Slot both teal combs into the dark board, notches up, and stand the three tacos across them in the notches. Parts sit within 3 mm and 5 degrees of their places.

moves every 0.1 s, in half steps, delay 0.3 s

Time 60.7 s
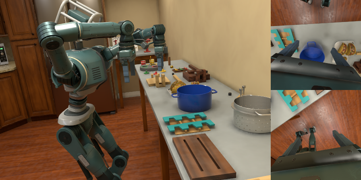C517 R488564504500600501480501402110e419508472 L530574585500600500520500598110e504530654

hold
B502498498
B507494492
B514488483
B521482474
B527476466
B533471460
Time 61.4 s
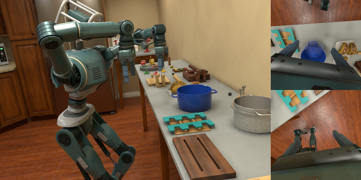C517 R488563500500600501478501403110e418508469 L532574580500600500522500597110e508530650

B537467455
B540464451
B542461447
B543461446
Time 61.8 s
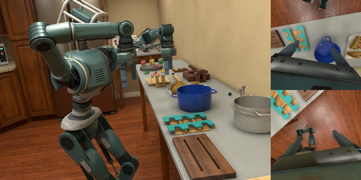C517 R488564477501600501467501406110e415508455 L540574552500600500533500594110e524530624

B542461446
B541462449
B538464452
B535469457
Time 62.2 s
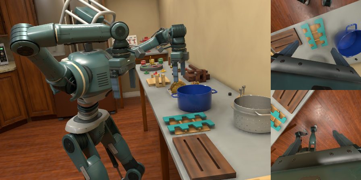C517 R483564446501600501452501412110e408508436 L547574511500600500548500588110e542530586

B530473462
B525478469
B518484477
B512490485
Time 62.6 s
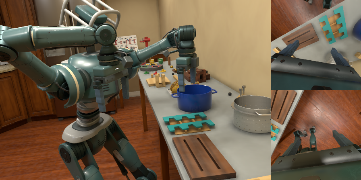C517 R476564421501600501441501419110e400508420 L547574477500600500559500581110e552530552

hold
hold
hold
hold
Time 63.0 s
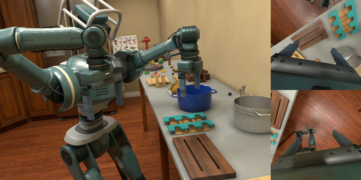C517 R472564412501600501438501422110e396508415 L546574465500600500563500578110e555530539

hold
R484512503 L499514514504506504460
R465522507 L497528532509514511460
R447534509 L495550554516524518460
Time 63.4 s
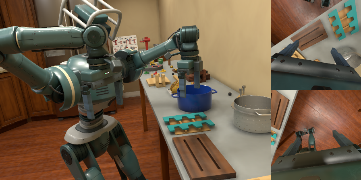C517 R472564412501600501438501422110e396508416 L546574466500600500562500578110e555530540

R439540509498500502500 L494564568524532522460
R447536509 L495576580528538523467
R459528506 L494578586530540523500
R478516504 L496578588532540521500e513536517
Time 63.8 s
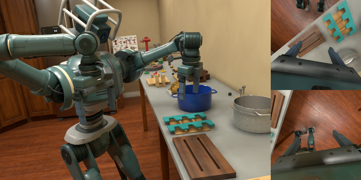C517 R462570414501600500438501422110e386514414 L545583476490599512574499567081e558536544

L498576586534540519500e505516511
L500576586535540515500e504516504
L502574587537538513500e502514498
L503570583535536511500e501514490
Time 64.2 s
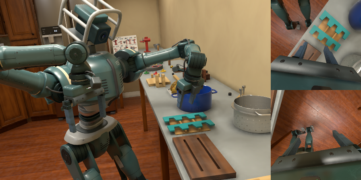C517 R457574415500600500438500422110e381519413 L544600494482591538590499543057e561543547

L503566577533536509500e501520488
L503552558526528504500
L501534538518518502500
L500516518
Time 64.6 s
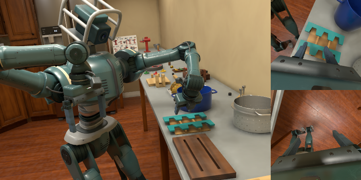C517 R457574415500600500438500422110e381519413 L545615512489576564599500517057e561547546

L499504506502504500500
L500500500500500500500
hold
hold
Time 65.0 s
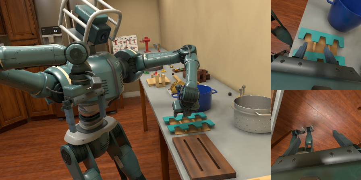C517 R457574415500600500438500422110e381519413 L545619517494571570600500508057e561550545

L499510512
L496524524
L493538537502500500500
L492542543
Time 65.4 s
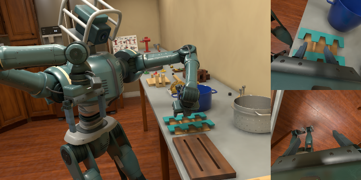C517 R457574415500600500438500422110e381519413 L545620517494571571600500508057e562550546

L494538540
L495532532
L496526526
L498522522
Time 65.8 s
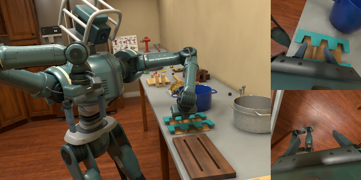C517 R457574415500600500438500422110e381519413 L543628526494570571600500508057e563554551

L499512512
L500504504
hold
L500500500500500500460
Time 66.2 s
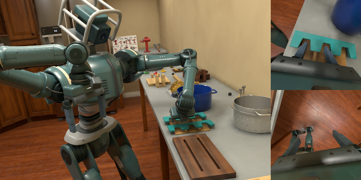C517 R457574415500600500438500422110e381519413 L543632530494570571600500508057e563556554

L500500500500500500460
L500500500500500500460
L500500500500500500460
L500500500500500500490
L500500500500500500490
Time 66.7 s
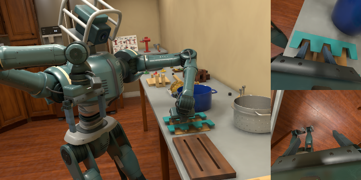C517 R457574415500600500438500422110e381519413 L543632530494570571600500508041e563556554

L500500500500500500490
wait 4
L500476498
L501452494498498500500
L502426474488488497500e498450522
L506414450476476494500
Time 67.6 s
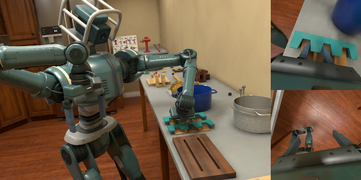C517 R457574415500600500438500422110e381519413 L543632530494570571600500508040e563556554

L511426421465464491500
L515454405459456486500
L515476397456454480500
L518490395456452476500
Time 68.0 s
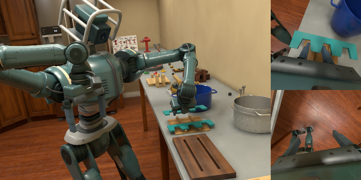C517 R457574415500600500438500422110e381519413 L544616523489578561598499520040e562546559

L520494395456452474500e497484494
L522496396458452472500
L521496398461452466500
L519498399463452463500
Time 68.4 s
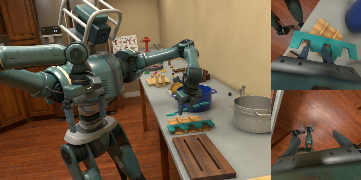C517 R457574415500600500438500422110e381519413 L547612501486595529585497553040e562543558

L519496401468452459500
L521496401470452457500
L523496402474452453500
L523496406478452452500
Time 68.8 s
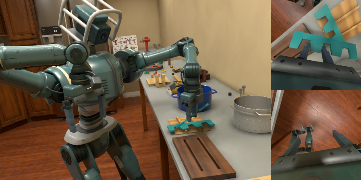C517 R457574415500600500438500422110e381519413 L551611480505600500561497579040e561540551

L521494405482452450500
L520494409486452451500
L518496413492452451500
L517502421496456453500
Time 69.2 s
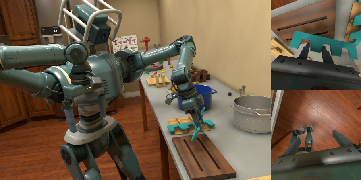C517 R457574415500600500438500422110e381519413 L556610460539592490529498596040e554537530

L509518445497470466500
L505532472498486482500
L503528494
L502512500
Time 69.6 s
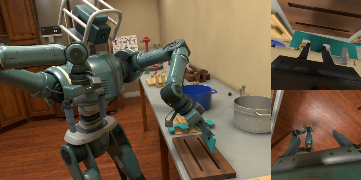C517 R457574415500600500438500422110e381519413 L559609442568574503496499600040e539542506

hold
hold
L500514502506500501500
L499526506510500503500
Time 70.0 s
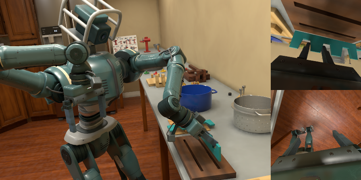C517 R457574415500600500438500422110e381519413 L560614440571570505492501600040e538545504

L499530506510500503500
L502522504
L500512502502500500500
L500504500
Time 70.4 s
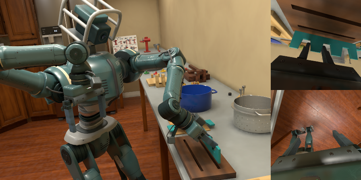C517 R457574415500600500438500422110e381519413 L560617441570571508492496600040e537548503

hold
hold
L498502500
L498506500
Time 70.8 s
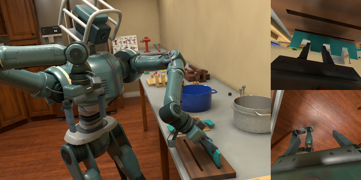C517 R457574415500600500438500422110e381519413 L560619441570571509492495600040e537549503

L500510500500498500500
L500510500
L500508498
L500508496
L500508496
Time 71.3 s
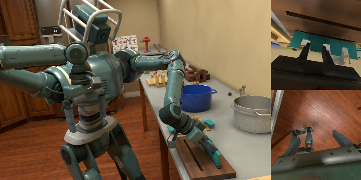C517 R457574415500600500438500422110e381519413 L560621441570571510491495599040e536550502

L500510498
L500510500498500500500
L500510502496500500500
L500510502494500499500
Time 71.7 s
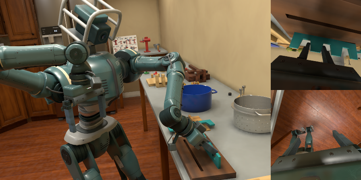C517 R457574415500600500438500422110e381519413 L560622441570571510491495599040e536551502

L500510502494500499500
L500508502
hold
L500500500
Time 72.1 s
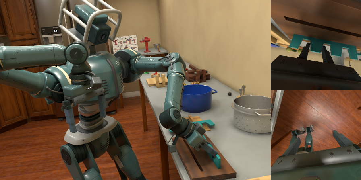C517 R457574415500600500438500422110e381519413 L560624441570571507492498600040e537552502

hold
hold
hold
hold
hold
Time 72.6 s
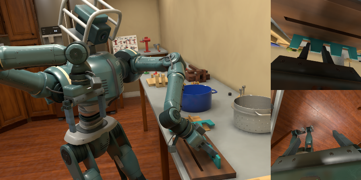C517 R457574415500600500438500422110e381519413 L560625441570571507492499600040e537552503

L500500502502500500517
hold
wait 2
L496494500
L482482498
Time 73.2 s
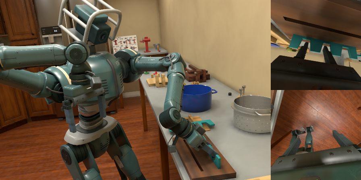C517 R457574415500600500438500422110e381519413 L560625441570571507492498600057e537552503

L468464501500496500500
L457444512500486500500
L465438531500472502500
L491458557500454504500
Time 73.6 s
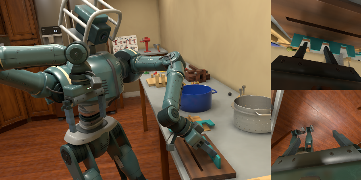C517 R457574415500600500438500422110e381519413 L556621441570571508491498600057e536549502

L513482577498438504500
L521496582498434504500
L521498582498434502500e526502524
L519500580498434502500e524492528
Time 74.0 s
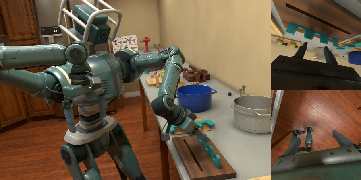C517 R457574415500600500438500422110e381519413 L553612452563573527461499592057e538545504

L519500580496434502500e527490533
L517500578496434502500
L517500578496434502500e532492543
L515500576496434502500e532490547
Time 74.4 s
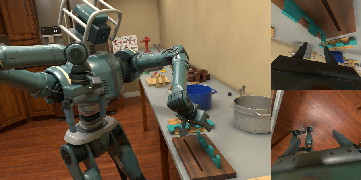C517 R457574415500600500438500422110e381519413 L557612469542574551423500564057e543544510

L515504574496436502500e535496555
L516516572496438502500e537508558
L515526562496444502500
L510528545498458500500
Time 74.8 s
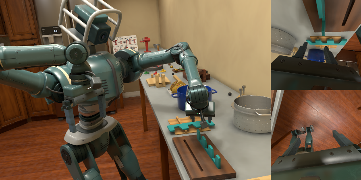C517 R457574415500600500438500422110e381519413 L561612485514577563402500521057e551543521

L505526529498474500500
hold
L502504502500498500500
hold
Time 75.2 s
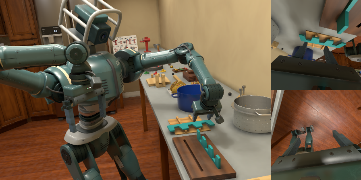C517 R457574415500600500438500422110e381519413 L563618495493578562401500489057e556546530

L500500500
L500504504
L499516512
L498530522
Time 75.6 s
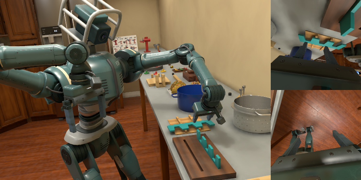C517 R457574415500600500438500422110e381519413 L563618496493578562401500488057e556546530

L497544530498500500500
L499548534
L499540530
L498532526
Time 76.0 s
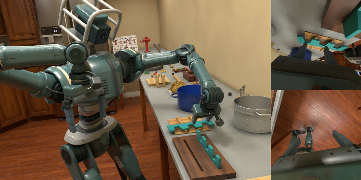C517 R457574415500600500438500422110e381519413 L563624500493578562401500488057e558548533

L498526520
L499520516
L499510508
hold
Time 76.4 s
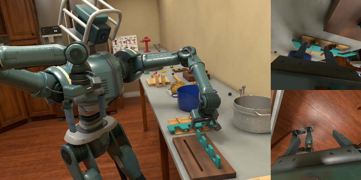C517 R457574415500600500438500422110e381519413 L563631505493579561401500488057e559551537

L500500500
L500500500500500500460
L500500500500500500460
L500500500500500500460
L500500500500500500460
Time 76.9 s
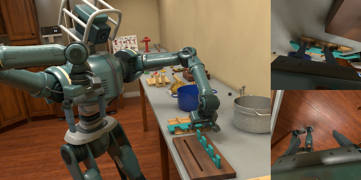C517 R457574415500600500438500422110e381519413 L562632506493579561401500488056e560552538

L500500500500500500490
L500500500500500500490
L500500500500500500490
hold
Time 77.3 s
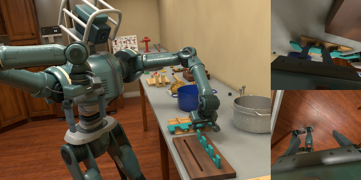C517 R457574415500600500438500422110e381519413 L562632506493579561401500488040e560552538

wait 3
L500478500
L498454498498496498500
L497424484486486497500
L493412471474474494500e500444542
L490426459463462489500e499446550
L486452451457456484500e501464552
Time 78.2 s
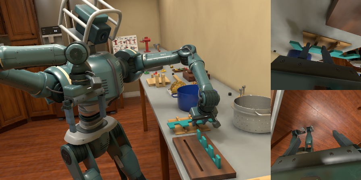C517 R457574415500600500438500422110e381519413 L562624505492581558401501484040e560547541

L487476449456454480500e501478550
L487490449458454476500
L485494446458452472500
L485494446461452468500
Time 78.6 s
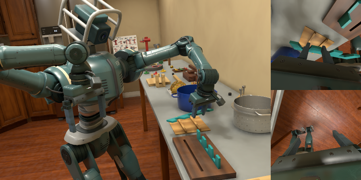C517 R457574415500600500438500422110e381519413 L560613496489595529411503455040e560538551

L485496448465454467500
L483494448467454463500
L479494446470454459500
L477494446474452457500
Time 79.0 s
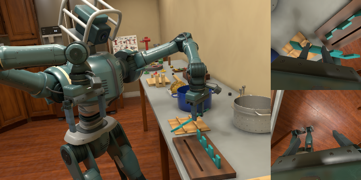C517 R457574415500600500438500422110e381519413 L557611485506600499432504427040e559534556

L477496446478452456500
L477496446482452454500
L475494446484452452500
L475496446486452453500
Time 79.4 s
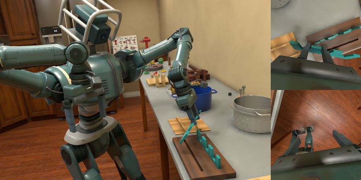C517 R457574415500600500438500422110e381519413 L552610473538592488461504408040e555527543

L475508446490454453500
L474522449496458457500
L479534466499472472500
L489538483499488488500
